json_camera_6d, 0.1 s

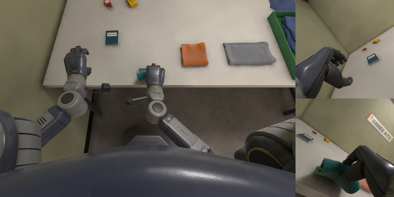R 14 -124 678, 0 -32 95, 0 -95 -32, 5, tips 14 31 125, 20 51 126, 4 51 125, -13 47 121, -28 49 110. L -253 -156 609, -11 -31 94, 13 94 33, 49, tips 14 -15 125, 21 -79 126, 4 -79 126, -13 -80 122, -28 -82 109. Base. Head 0 69. Camera 684, 0 -36 -93
{"right": {"position": [0.014, -0.124, 0.678], "rotation": [-1.000, -0.002, 0.000, 0.002, -0.947, -0.321], "gripper": 0.005, "thumb": [0.014, 0.031, 0.125], "index": [0.020, 0.051, 0.126], "middle": [0.004, 0.051, 0.125], "ring": [-0.013, 0.047, 0.121], "little": [-0.028, 0.049, 0.110]}, "left": {"position": [-0.253, -0.156, 0.609], "rotation": [0.986, -0.156, 0.063, 0.128, 0.936, 0.327], "gripper": 0.049, "thumb": [0.014, -0.015, 0.125], "index": [0.021, -0.079, 0.126], "middle": [0.004, -0.079, 0.126], "ring": [-0.013, -0.080, 0.122], "little": [-0.028, -0.082, 0.109]}, "base": [0.000, 0.000, 0.000], "head": [-0.001, 1.200]}

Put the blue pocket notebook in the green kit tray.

{"right": {"position": [0.014, -0.140, 0.667], "rotation": [-1.000, -0.002, 0.000, 0.001, -0.972, -0.235], "gripper": 0.000, "thumb": [0.018, 0.065, 0.111], "index": [0.019, 0.033, 0.118], "middle": [0.005, 0.042, 0.121], "ring": [-0.012, 0.047, 0.122], "little": [-0.028, 0.050, 0.110]}, "left": {"position": [-0.253, -0.156, 0.609], "rotation": [0.986, -0.157, 0.062, 0.128, 0.936, 0.328], "gripper": 0.050, "thumb": [0.015, -0.015, 0.125], "index": [0.021, -0.079, 0.126], "middle": [0.004, -0.079, 0.126], "ring": [-0.013, -0.079, 0.122], "little": [-0.028, -0.081, 0.109]}, "base": [0.000, 0.000, 0.000], "head": [-0.001, 1.199]}
